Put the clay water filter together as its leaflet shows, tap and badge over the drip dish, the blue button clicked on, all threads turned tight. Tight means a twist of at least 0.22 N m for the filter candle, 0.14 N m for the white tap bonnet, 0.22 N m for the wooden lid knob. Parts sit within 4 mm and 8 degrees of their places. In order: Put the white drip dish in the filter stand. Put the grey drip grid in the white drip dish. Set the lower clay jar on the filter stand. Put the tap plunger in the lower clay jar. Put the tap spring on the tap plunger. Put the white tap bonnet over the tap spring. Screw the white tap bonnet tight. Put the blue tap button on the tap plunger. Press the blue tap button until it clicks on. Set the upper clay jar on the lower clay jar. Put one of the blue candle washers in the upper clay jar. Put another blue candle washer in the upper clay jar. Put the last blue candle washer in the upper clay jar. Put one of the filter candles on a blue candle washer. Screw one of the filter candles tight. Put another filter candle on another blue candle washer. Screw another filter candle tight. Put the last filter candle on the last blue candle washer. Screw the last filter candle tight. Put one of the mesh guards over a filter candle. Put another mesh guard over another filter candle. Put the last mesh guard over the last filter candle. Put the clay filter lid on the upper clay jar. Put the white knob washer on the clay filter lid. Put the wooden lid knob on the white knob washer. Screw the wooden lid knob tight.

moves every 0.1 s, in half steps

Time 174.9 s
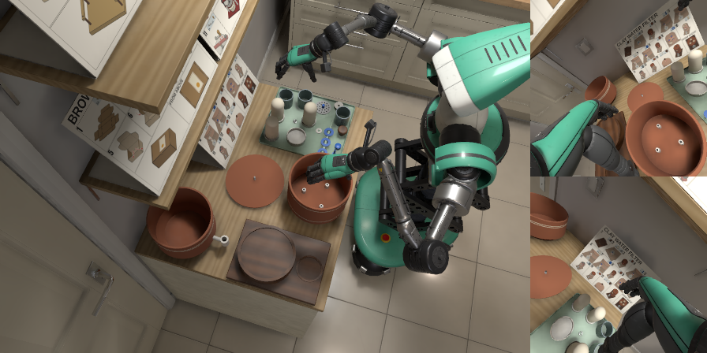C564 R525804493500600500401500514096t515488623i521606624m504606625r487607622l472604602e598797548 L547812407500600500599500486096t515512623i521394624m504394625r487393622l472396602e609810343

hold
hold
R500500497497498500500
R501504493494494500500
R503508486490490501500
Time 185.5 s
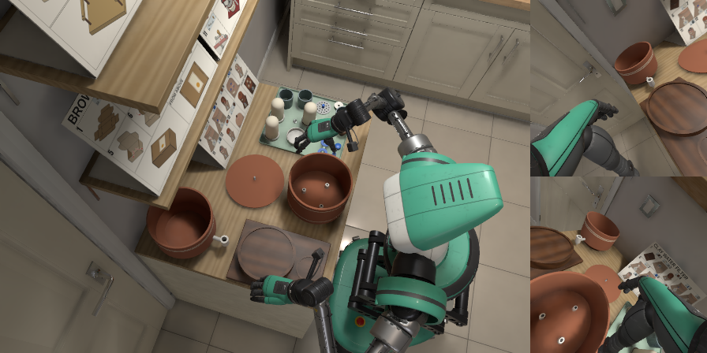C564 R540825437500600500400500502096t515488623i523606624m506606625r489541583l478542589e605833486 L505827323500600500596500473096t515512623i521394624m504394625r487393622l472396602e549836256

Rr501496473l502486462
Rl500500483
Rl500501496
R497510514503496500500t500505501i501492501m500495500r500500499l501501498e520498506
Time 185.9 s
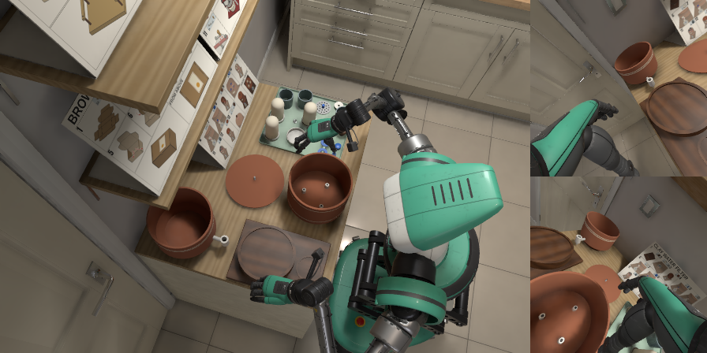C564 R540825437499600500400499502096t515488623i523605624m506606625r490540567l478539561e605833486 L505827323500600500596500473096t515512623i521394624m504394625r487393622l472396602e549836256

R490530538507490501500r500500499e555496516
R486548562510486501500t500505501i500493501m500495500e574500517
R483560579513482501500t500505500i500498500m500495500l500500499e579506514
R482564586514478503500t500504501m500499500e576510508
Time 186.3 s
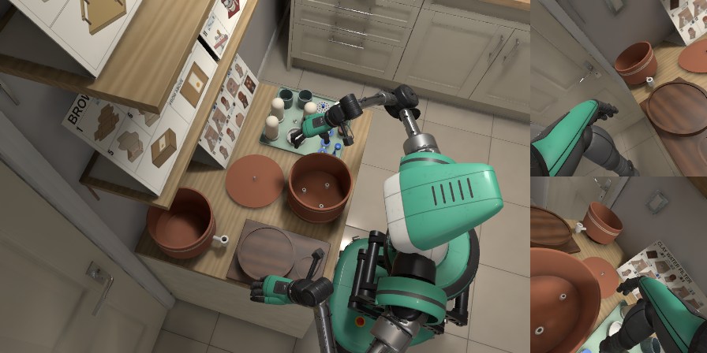C564 R536836450499600508400499491087t515495624i524597626m506599625r490540566l479539560e618834489 L505827323500600500596500473096t515512623i521394624m504394625r487393622l472396602e549836256

R480564588516478501500t500511502i500495501m500495501r500500498l500500498
R480564585516478501500t500503500i500499500m500499500r500500499l501500500
R479566586516480504500t500508501i500496501m500495500r500500499l500500499
R480562582516480504500t500512501i499495501m500493500r500500497l500500497
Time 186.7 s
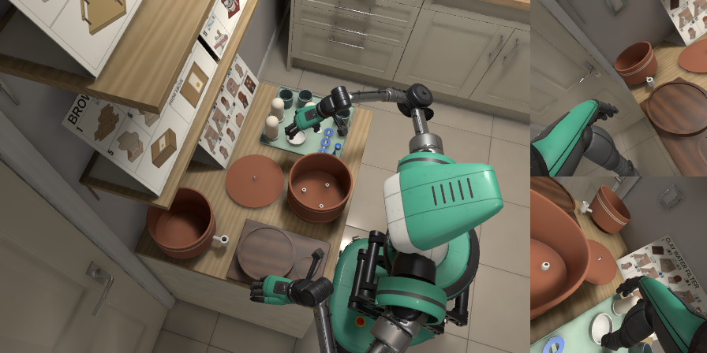C564 R532849469495598518403499476076t515503626i524593626m506595625r490540565l479539559e630834490 L505827323500600500596500473096t515512623i521394624m504394625r487393622l472396602e549836256

R483554574514482503500t500495499i500503499m501500500r500500501l500500501
R487544558510484501500i500505499
R492534545507490501500r500500502l500500502
R494522528506494503500r500500501
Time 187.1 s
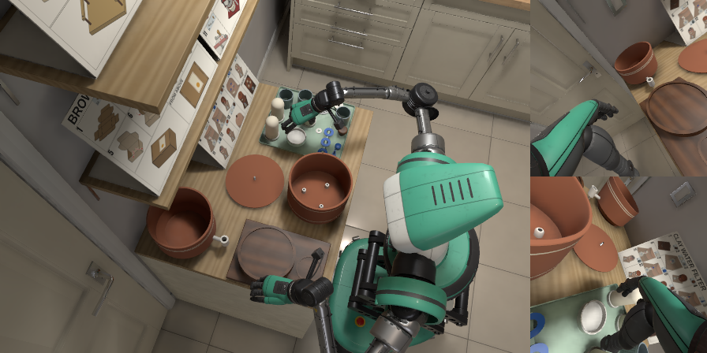C564 R529857480492597523406500467084t515497624i524597626m507596626r490540566l479539560e635833489 L505827323500600500596500473096t515512623i521394624m504394625r487393622l472396602e549836256

hold
R500502503
hold
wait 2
R499518499
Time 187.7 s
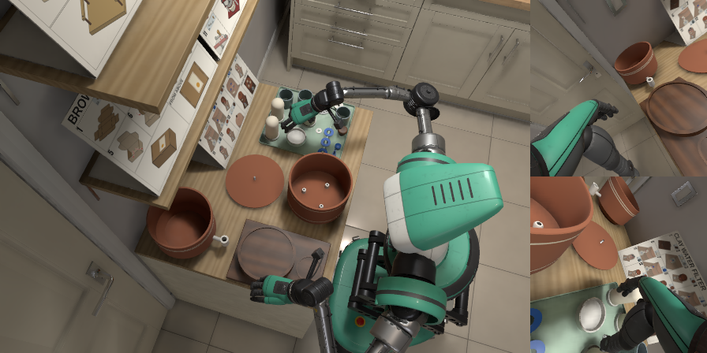C564 R529858481491597524406500466085t515497624i524597626m507596626r490540566l478539559e636832489 L505827323500600500596500473096t515512623i521394624m504394625r487393622l472396602e549836256

R499540499
R499558499
R499562501
R499560501
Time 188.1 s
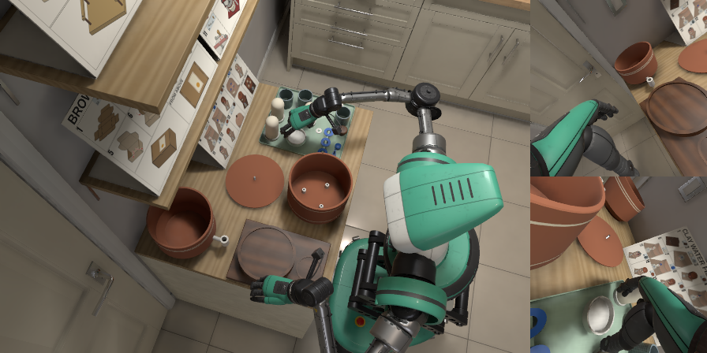C564 R528868481491597524406500466085t515497624i524597626m507596626r490540566l478539559e637832489 L505827323500600500596500473096t515512623i521394624m504394625r487393622l472396602e549836256

R500556500
R501542499500498500500
R501528499t500503500i500498500m500498500
R500514500t500505500i500496500m500495500
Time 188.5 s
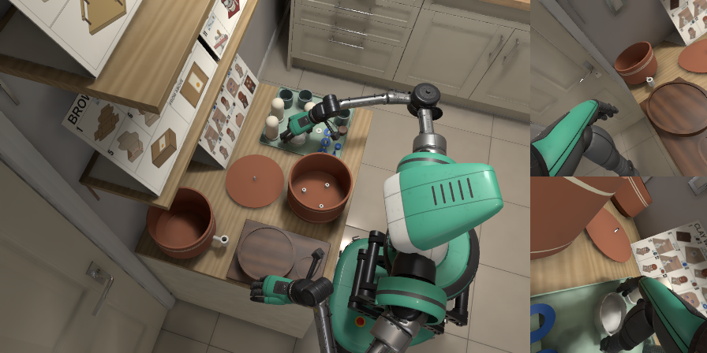C564 R528877481491597524406500465085t515497624i524597626m507596626r490540566l478539559e638833489 L505827323500600500596500473096t515512623i521394624m504394625r487393622l472396602e549836256

Rt500505500i500496500
Rt500505500i500496500m500495500
Rt500505500i500496500m500495500
Rt500505500i500496500m500495500
Rt499500500i500496500m499500500
